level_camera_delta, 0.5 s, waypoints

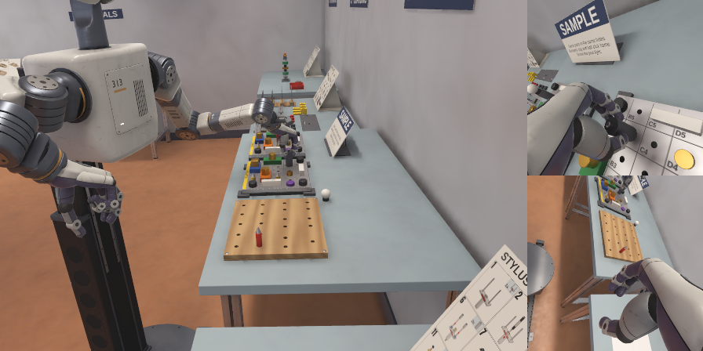R -318 335 621, 0 100 1, 55 0 84, 39, tips 15 20 124, 24 74 126, 6 74 125, -10 40 66, -22 39 59. L 69 530 1454, 3 100 2, -70 4 -72, 18, tips 15 -31 124, 24 -64 125, 6 -66 125, -10 -40 61, -21 -40 55. Base. Camera 589, -2 39 92, 100 5 0

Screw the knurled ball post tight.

R500500500t500500500i499500500m500501500r500500500l500500500 L499501501500573500485t501477491i498511497m500512496r500499497l500499497 B500500500
